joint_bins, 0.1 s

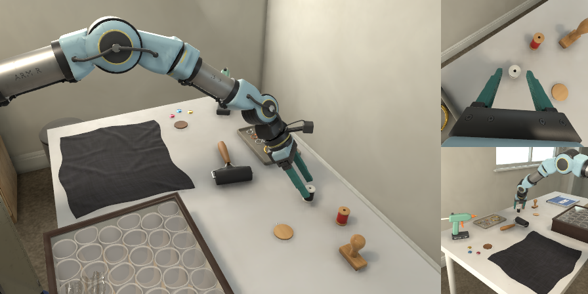R joints 45 72 -14 56 -20 27 -123, 615 -817 50, 2 -57 -82, -100 -5 1, 54. Torso joints 665. Camera -139 -865 693, 76 29 -59, 36 -93 0

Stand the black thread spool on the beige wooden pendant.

130 132 130 121 128 132 126 45 128
